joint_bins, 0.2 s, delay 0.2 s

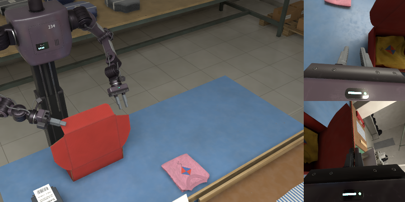R joints 74 67 -117 111 17 7 -2, 518 -113 328, 58 76 -29, 46 -1 89, 3. L joints -33 38 1 125 -20 -44 54, 422 264 210, 64 -7 -76, 0 -100 9, 29. Torso joints 930. Base. Camera 1748 -429 1350, -67 45 -60, 56 83 -1

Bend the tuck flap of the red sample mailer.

125 126 128 126 134 128 123 9 128 128 128 128 128 128 128 68 128 128 128 128
